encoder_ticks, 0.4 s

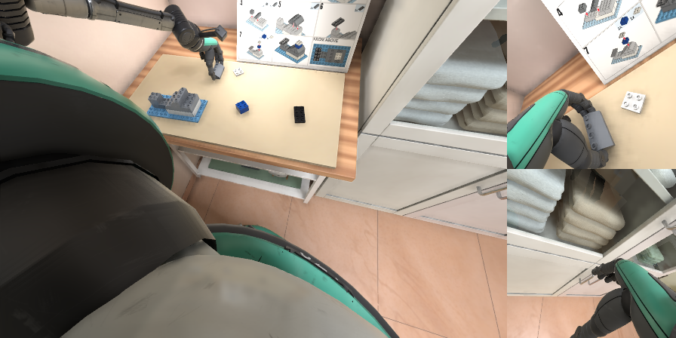R joints 97 80 -97 111 -121 58 -129, 527 -359 115, -1 0 -100, 99 -17 -1, 96, tips 15 -12 123, 21 106 124, 4 106 125, -13 107 122, -28 104 102. L joints -48 109 23 84 73 -27 51, 538 538 28, 0 0 -100, -92 -39 0, 61, tips 15 -8 124, 24 -85 125, 6 -84 125, -10 -40 66, -22 -39 59. Torso joints 235. Base. Camera 112 39 465, 32 30 -90, 56 -82 -8
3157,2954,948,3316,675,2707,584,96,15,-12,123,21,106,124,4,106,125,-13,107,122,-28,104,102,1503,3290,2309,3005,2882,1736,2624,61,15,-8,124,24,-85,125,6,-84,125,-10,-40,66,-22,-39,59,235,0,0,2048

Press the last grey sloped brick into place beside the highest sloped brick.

3157,2954,948,3316,675,2707,583,96,15,-12,123,21,106,124,4,106,125,-13,107,122,-28,104,102,1517,3284,2308,3010,2886,1725,2614,42,19,-55,111,22,-60,121,5,-62,119,-10,-40,61,-20,-40,54,235,0,0,2048
